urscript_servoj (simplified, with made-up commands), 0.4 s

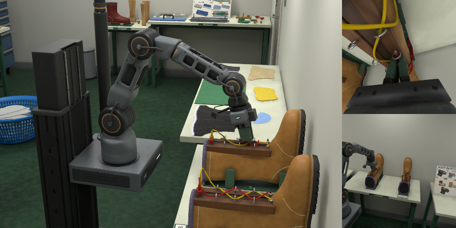R joints 4 16 101 -3 47 4, 550 -37 169, 29 -5 -96, 12 99 -2, 6. Torso joints 369. Base. Camera 668 -1458 799, -25 90 -36, 96 26 0
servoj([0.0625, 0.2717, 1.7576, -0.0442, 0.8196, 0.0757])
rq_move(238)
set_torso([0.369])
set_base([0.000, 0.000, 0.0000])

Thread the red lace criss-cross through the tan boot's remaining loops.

servoj([0.0716, 0.3216, 1.6808, 0.0078, 0.9429, -0.0710])
rq_move(198)
set_base([0.000, 0.000, 0.0002])
